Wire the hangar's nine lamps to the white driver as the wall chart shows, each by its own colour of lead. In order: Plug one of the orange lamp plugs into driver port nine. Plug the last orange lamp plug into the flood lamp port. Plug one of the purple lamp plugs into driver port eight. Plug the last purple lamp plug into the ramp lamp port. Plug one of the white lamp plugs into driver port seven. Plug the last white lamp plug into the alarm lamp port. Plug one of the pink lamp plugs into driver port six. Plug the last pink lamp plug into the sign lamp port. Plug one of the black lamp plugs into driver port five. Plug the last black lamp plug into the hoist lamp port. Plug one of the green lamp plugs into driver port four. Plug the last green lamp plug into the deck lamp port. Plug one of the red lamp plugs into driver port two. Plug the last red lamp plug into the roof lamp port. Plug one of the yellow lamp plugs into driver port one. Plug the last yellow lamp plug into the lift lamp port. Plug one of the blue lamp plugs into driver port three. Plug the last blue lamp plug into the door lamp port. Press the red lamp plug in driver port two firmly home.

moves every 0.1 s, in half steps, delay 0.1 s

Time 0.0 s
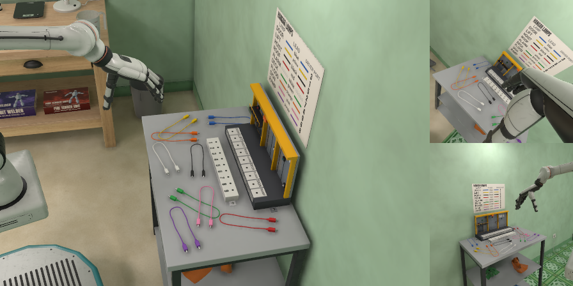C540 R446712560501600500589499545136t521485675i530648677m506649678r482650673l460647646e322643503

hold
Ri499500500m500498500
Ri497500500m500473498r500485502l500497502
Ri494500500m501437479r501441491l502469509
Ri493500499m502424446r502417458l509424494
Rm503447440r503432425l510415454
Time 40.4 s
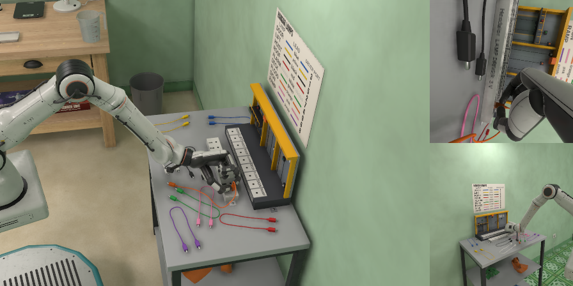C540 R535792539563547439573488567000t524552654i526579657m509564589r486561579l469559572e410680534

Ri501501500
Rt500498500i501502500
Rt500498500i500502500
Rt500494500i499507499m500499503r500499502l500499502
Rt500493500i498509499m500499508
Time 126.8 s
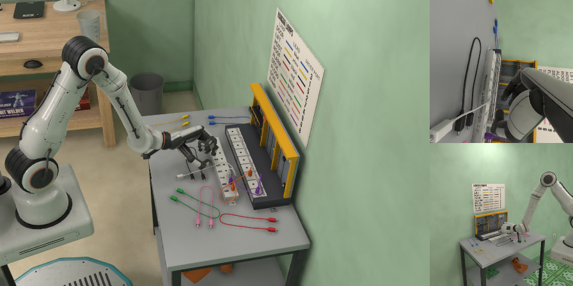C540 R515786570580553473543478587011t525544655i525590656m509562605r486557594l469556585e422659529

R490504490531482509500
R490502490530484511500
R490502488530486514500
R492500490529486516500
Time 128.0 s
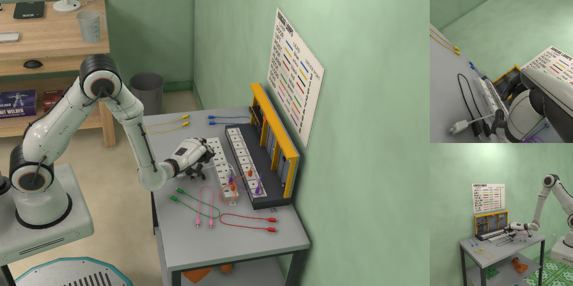C540 R507789569554574540530438573011t525544655i525590656m509562605r486557594l469556585e438662507

R493500492520478523500
R493500494518478522500
R493500494516476522500
R493502494512476521500
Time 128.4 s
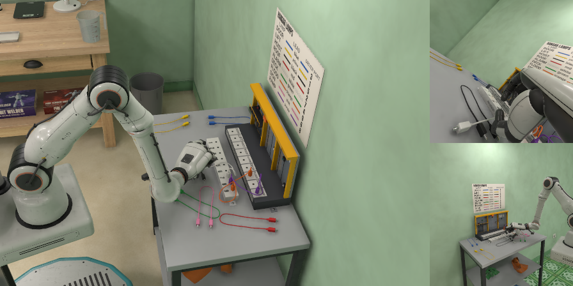C540 R505789569536575556530434569011t525544655i525590656m509562605r486557594l469556585e442666502

R493502494508474522500
R493500494506470520500
R493500496502470519500
R493500496498470518500
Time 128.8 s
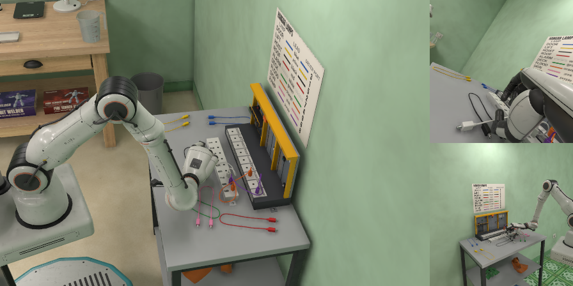C540 R502790568511574566526433570011t525544655i525590656m509562605r486557594l469556585e448671498

R492500498495468515500
R492500498493468513500
R492500498489470512500
R492498498485470511500
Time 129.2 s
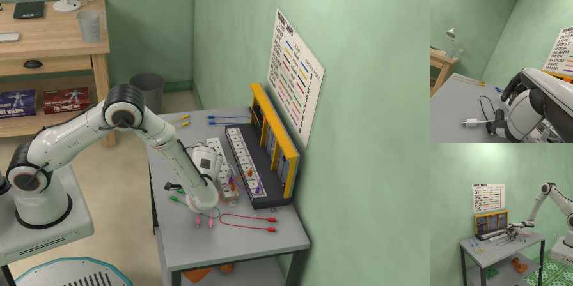C540 R499791568486576563516439577011t525544655i525590656m509562605r486557594l469556585e452676498

R492498498484470509500
R492498498482472506500
R492500500478474506500
R492500500476474505500
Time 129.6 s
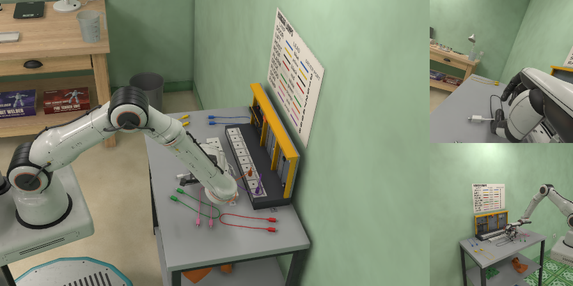C540 R496791566467581548502449586011t525544655i525590656m509562605r486557594l469556585e454679501

R492498500474474505500
R494498501474476505500
R492498500473478502500
R492500500471480502500
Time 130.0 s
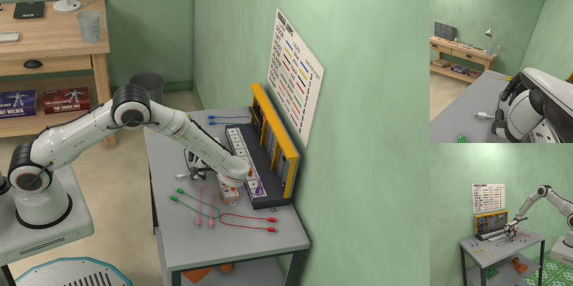C540 R494792565456587522484468593011t525544655i525590656m509562605r486557594l469556585e455682508

R492500500471482500500
R494500499473482500500
R494498499476484499500
R494498501480488498500
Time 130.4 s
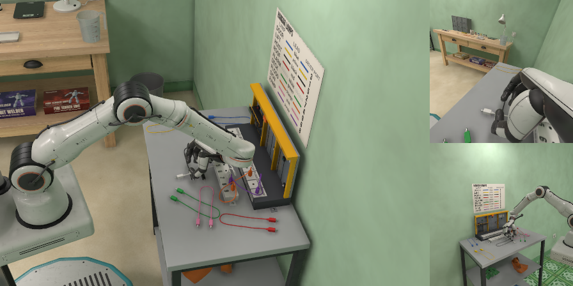C540 R493793564453588497472488595011t525544655i525590656m509562605r486557594l469556585e454683514

R494498501482492498500
R496498499486494499500
R496498499492496498500
R498500500498498500500
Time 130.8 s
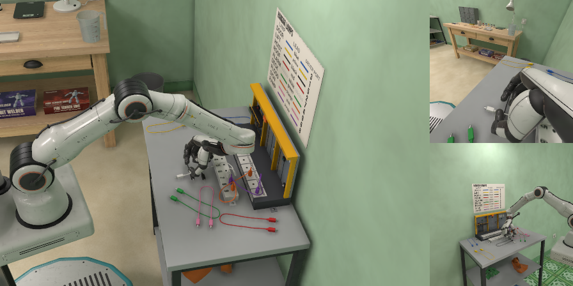C540 R492793563454587483466500594011t525544655i525590656m509562605r486557594l469556585e453683517

hold
hold
R481510494
R465524491
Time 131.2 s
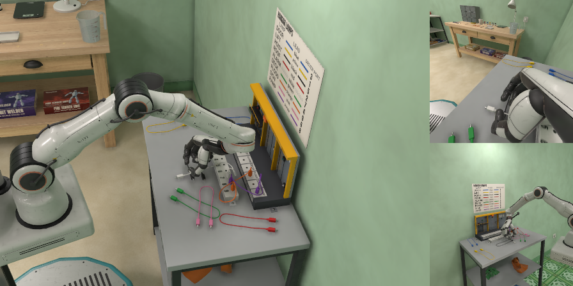C540 R492793563454587483465500594011t525544655i525590656m509562605r486557594l469556585e454684517

R465532491
R475532495
R485530495
R493524496
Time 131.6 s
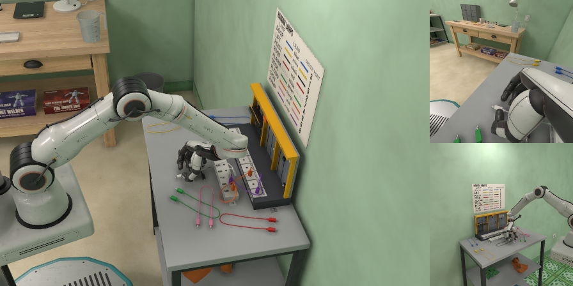C540 R485799562454587483465500594011t525544655i525590656m509562605r486557594l469556585e453683518

R497518497
R498510500
R498504500
hold
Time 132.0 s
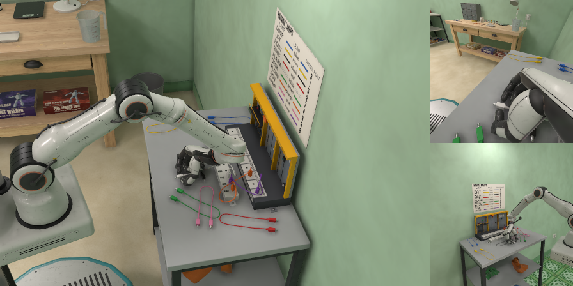C540 R484804561454587483465500594010t525544654i525590656m509562605r486557594l469556585e454684518

hold
Rt499505500i500496500
hold
Ri500496500
Rt500502500i501496500
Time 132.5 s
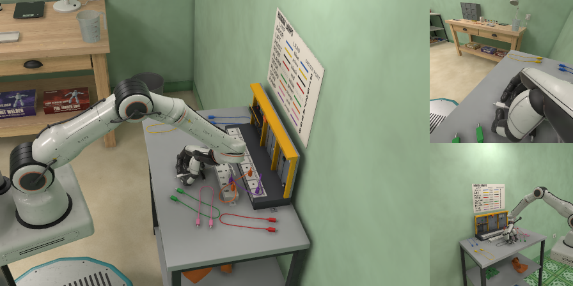C540 R485804561454587483465500594005t525547654i525587656m509562605r486557594l469556585e454684518

Rt500502500i501496500
Rt499502500i500496500
Rt499503500i500496500
Rt499503500i500496500
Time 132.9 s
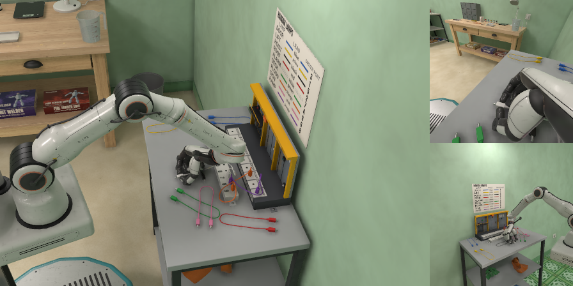C540 R485804561454587483465500594001t525549654i526582656m509562605r486557594l469556585e454684518

Rt500504500i501495500
Rt500504499i501495498m500500499r499501499l501500499
Rt501510496i502490495m500500495r500500496l501501496
Rt502515493i503485492r500500496
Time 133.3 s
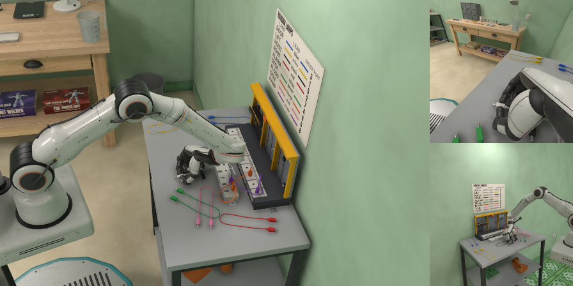C540 R485804561454587483465500594000t525551655i526580657m509562605r486557593l470556585e454684518

Rt501515493m500500495r500500496l501501496
Rm500500496r500500496l501501497
Ri501486492m500500496r500500496l501501497
Rm500500496r500501496l500501497
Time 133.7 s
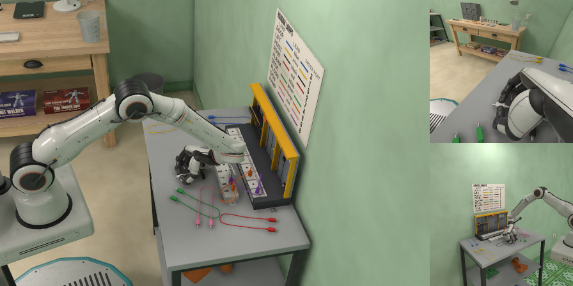C540 R484804561454587483465500594000t525552654i528579657m509562598r486557587l470557579e454684518

Rm500500496r500501496l500500497
Rm500500496r499501496l500501497
Rm500500496r499501496l500501497
hold
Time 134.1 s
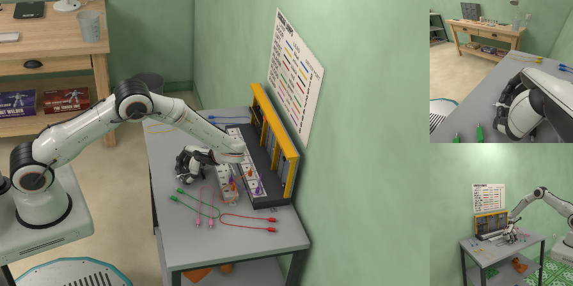C540 R484804561454587483465500594000t525552654i527579657m509562593r486558582l470558575e454684518

Rm500501497r500502498l500501498
hold
hold
R500476498505502497500m500501500r499502499
R502454498509504494500
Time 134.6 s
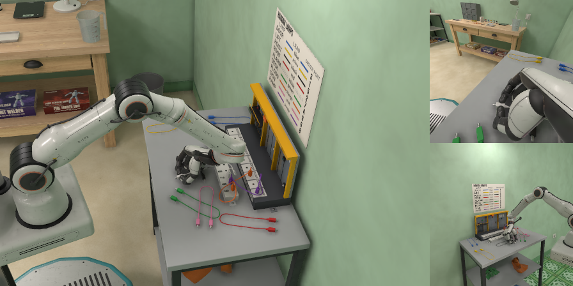C540 R484804561454587483466500594000t524552654i527579657m509563589r486560580l469560573e453683517

R508456500518510494500t502513495i501487493m500501500
R512480501525516497500t502512495i501488493
R515492499529520500500t502513495i502487493
R515492499529520498500t502515494i503486492
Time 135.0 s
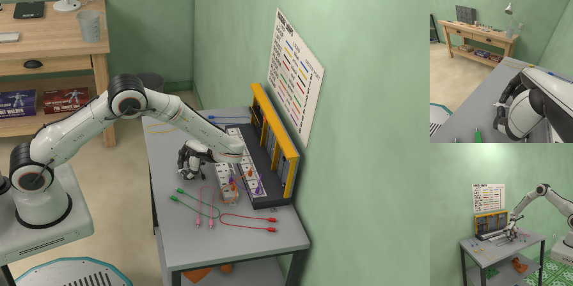C540 R487797563457591501474487596000t524552654i526579657m509564589r485561579l469560572e451678511

R516492501528522496500
R516492501528524494500t502513494i501487492
R514494501526524493500t502514493i501485491
R514494501524524493500
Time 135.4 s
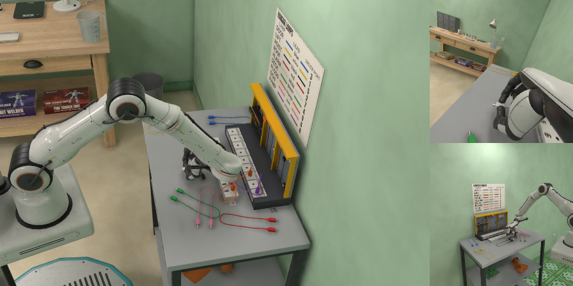C540 R491795565464589526489468594000t524552654i526580657m509564589r485561579l469560572e451676505

R516492501524526491500t502513494i503486493
R516492501522526490500t502511495i503488494
R516492501519528488500t502513494i503487492
R518492504517528487500t502511495i502488493
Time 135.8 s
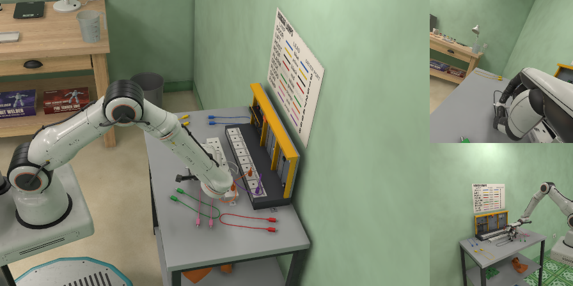C540 R495793566475586545502454589000t524552654i527579657m509564589r485561579l469560572e451675501

R518490504515530485500t502510496i501489494
R518492504514530483500t502509496i501490495m500500499l500500499
R518492504510530482500i501489494
R520490504506530481500t501508496i501491495
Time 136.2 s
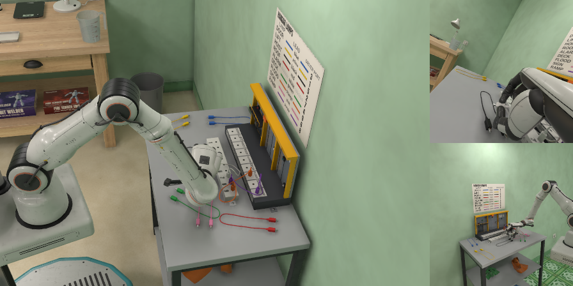C540 R501791568500581559517442580000t524552654i526579657m509564589r485561579l468560572e447671499

R519490506502528480500t501510495i502489494l501500500
R519490506499528477500t502512495i503488494m500500501
R521490507497528477500t502513494i503487493
R521488508493526476500t502515493i502485491
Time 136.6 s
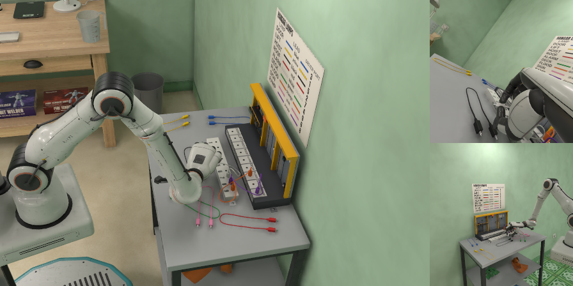C540 R508789569525578557524438575000t524552654i527579657m509564589r485561579l468560572e443666501

R521488508489524475500
R521488508487524475500
R521488508487522475500
R521488508485522474500
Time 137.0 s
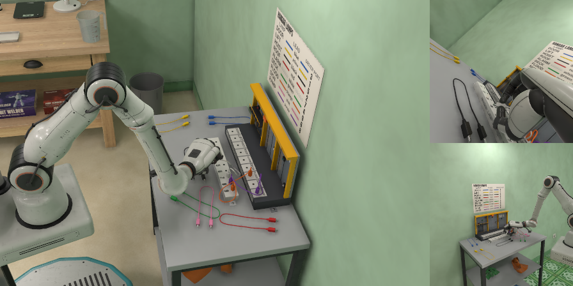C540 R514787570548576544527439575000t524552654i526579657m509564589r485561579l468560572e438662506

R523488509481522475500
R522488511480520477500
R524486511478520477500
R524488511478520479500
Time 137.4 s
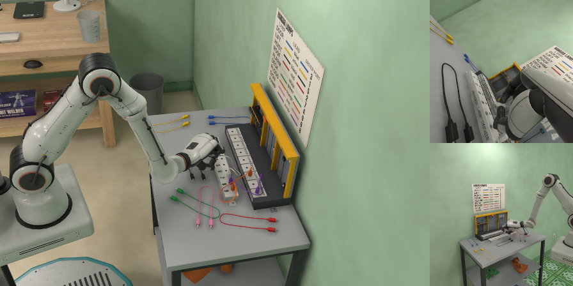C540 R520785571565571527529444578000t524552654i526579657m509564589r485561579l468560572e434660512

R524486511477520481500
R526486512476520480500
R526486512475522482500
R530484514475522484500
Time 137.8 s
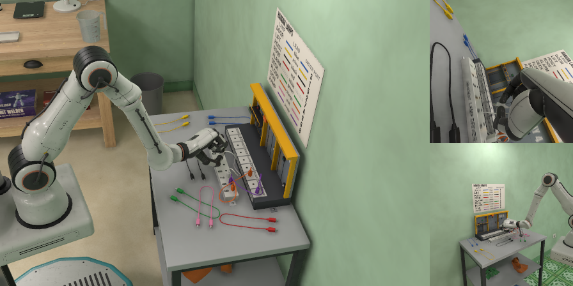C540 R528782572578563501535455583000t524552654i526579657m509564589r485561579l468560572e429660521

R530484514474524486500
R532484513476526489500
R534484513477526493500
R536482516478528497500
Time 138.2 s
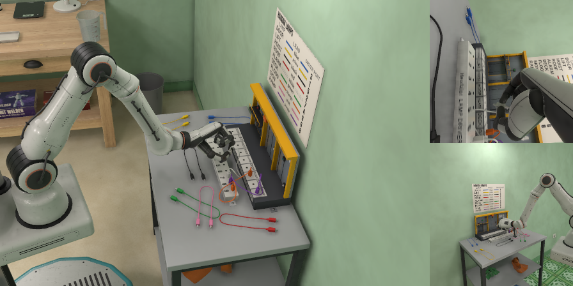C540 R535779573580554475547468582000t524552654i526579657m509564589r485561579l468560572e427662529

R536482516481528502500
R536482516485526505500
R534484515491524506500
R528486512494520509500
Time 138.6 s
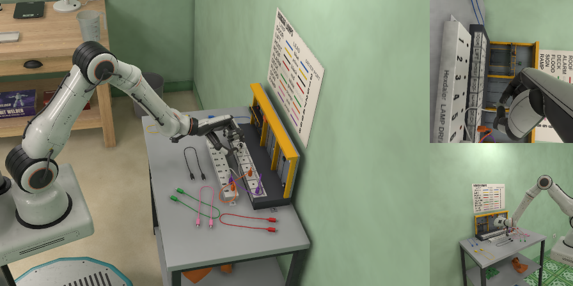C540 R542776574571551452564480574000t524552654i526579657m509564589r485561579l468560572e427666535

R525492509496516509500
R519500506496512507500
R509504504499506504500
hold
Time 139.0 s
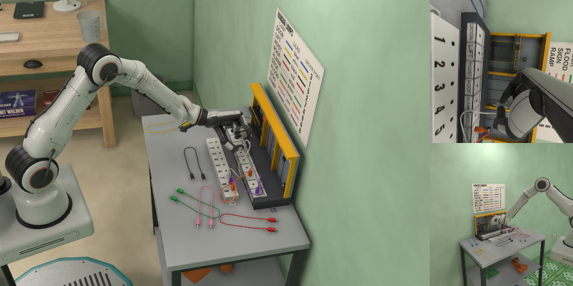C540 R547776576561554443574487567000t524552654i526579657m509564589r485561579l468560572e429669538

Rt502513494i503487493
Rt502508497i502491496m500500499
Rt501506498i501493497
Ri501493496
